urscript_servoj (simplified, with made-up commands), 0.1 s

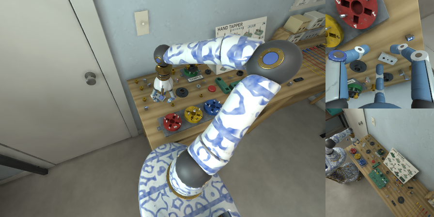R joints 74 38 87 120 -45 65 1, 428 -50 123, 3 -1 -100, 84 54 1, 49, tips 0 -33 146, 28 16 147, -28 16 147. Torso joints 521. Base. Head -22 55. Camera 7 124 675, 53 -21 -82, -37 -93 0
servoj([1.2931, 0.6710, 1.5171, 2.0860, -0.7769, 1.1283, 0.0178])
rq_move(168)
set_thumb([0.000, -0.033, 0.146])
set_index([0.028, 0.016, 0.147])
set_middle([-0.028, 0.016, 0.147])
set_torso([0.521])
set_base([0.000, 0.000, 0.0000])
set_head([-0.3823, 0.9594])

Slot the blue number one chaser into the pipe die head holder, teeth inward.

servoj([1.2176, 0.7737, 1.5568, 2.0545, -0.8554, 1.2044, -0.2791])
rq_move(167)
set_index([0.028, 0.016, 0.146])
set_middle([-0.028, 0.017, 0.146])
